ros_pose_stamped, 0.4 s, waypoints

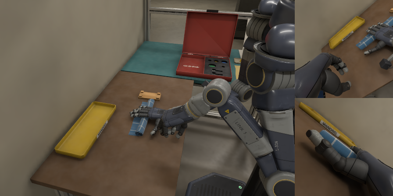R 488 62 808, 48 5 -88, 87 9 48, 96, tips 121 32 36, 26 140 101, 4 148 107, -17 141 102, -40 125 82. L 318 244 987, 0 0 -100, -100 -8 0, 23, tips 15 -28 125, 24 -65 125, 7 -66 125, -10 -40 66, -22 -39 59. Base. Camera 207 768 1508, 30 -76 -57, -93 -37 0
right_pose: {position: {x: 0.4879, y: 0.0623, z: 0.8078}, orientation: {x: 0.649, y: 0.720, z: 0.185, w: 0.163}}
right_gripper: {position: 0.0960}
right_thumb: {thumb_x: 0.1212, thumb_y: 0.0322, thumb_z: 0.0358}
right_index: {index_x: 0.0257, index_y: 0.1398, index_z: 0.1008}
right_middle: {middle_x: 0.0044, middle_y: 0.1479, middle_z: 0.1066}
right_ring: {ring_x: -0.0171, ring_y: 0.1407, ring_z: 0.1020}
right_little: {little_x: -0.0395, little_y: 0.1252, little_z: 0.0823}
left_pose: {position: {x: 0.3179, y: 0.2443, z: 0.9866}, orientation: {x: -0.736, y: 0.677, z: 0.000, w: 0.000}}
left_gripper: {position: 0.0229}
left_thumb: {thumb_x: 0.0153, thumb_y: -0.0278, thumb_z: 0.1246}
left_index: {index_x: 0.0237, index_y: -0.0654, index_z: 0.1250}
left_middle: {middle_x: 0.0066, middle_y: -0.0660, middle_z: 0.1251}
left_ring: {ring_x: -0.0101, ring_y: -0.0404, ring_z: 0.0659}
left_little: {little_x: -0.0215, little_y: -0.0387, little_z: 0.0593}
base: {forward: 0.0000, left: 0.0000, turn_left: 0.000}

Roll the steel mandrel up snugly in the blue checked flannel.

right_pose: {position: {x: 0.5251, y: 0.0652, z: 0.8090}, orientation: {x: 0.654, y: 0.717, z: 0.182, w: 0.158}}
right_gripper: {position: 0.0954}
right_thumb: {thumb_x: 0.1212, thumb_y: 0.0322, thumb_z: 0.0357}
right_index: {index_x: 0.0257, index_y: 0.1383, index_z: 0.1023}
right_middle: {middle_x: 0.0045, middle_y: 0.1478, middle_z: 0.1068}
right_ring: {ring_x: -0.0171, ring_y: 0.1404, ring_z: 0.1023}
right_little: {little_x: -0.0397, little_y: 0.1214, little_z: 0.0861}
left_pose: {position: {x: 0.3186, y: 0.2443, z: 0.9863}, orientation: {x: -0.736, y: 0.677, z: 0.001, w: 0.000}}
left_gripper: {position: 0.0232}
left_thumb: {thumb_x: 0.0153, thumb_y: -0.0270, thumb_z: 0.1246}
left_middle: {middle_x: 0.0063, middle_y: -0.0666, middle_z: 0.1255}
left_ring: {ring_x: -0.0102, ring_y: -0.0406, ring_z: 0.0661}
left_little: {little_x: -0.0209, little_y: -0.0388, little_z: 0.0593}
base: {forward: -0.0002, left: -0.0001, turn_left: 0.000}
